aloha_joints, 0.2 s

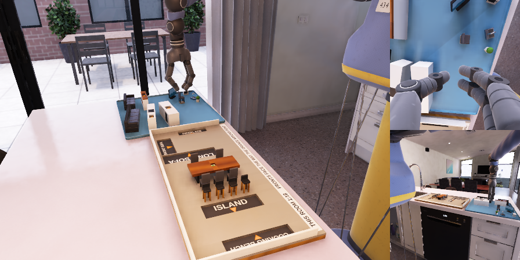R joints 113 61 -129 101 -71 8 -60, 701 -534 119, -4 -1 -100, -99 -12 4, 16, tips 0 -22 177, 15 16 178, -15 17 178. Torso joints 846. Base. Camera 992 678 515, -25 -86 -45, -96 29 -3
[1.972, 1.066, -2.258, 1.764, -1.246, 0.136, -1.042, 0.10, 0.000, -0.022, 0.177, 0.015, 0.016, 0.178, -0.015, 0.017, 0.178, 0.846, 0.000, 0.000, 0.000]

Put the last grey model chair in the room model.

[1.991, 1.105, -2.293, 1.711, -1.250, 0.139, -1.148, 0.09, 0.000, -0.020, 0.177, 0.015, 0.017, 0.179, -0.015, 0.017, 0.178, 0.845, 0.000, 0.000, 0.000]
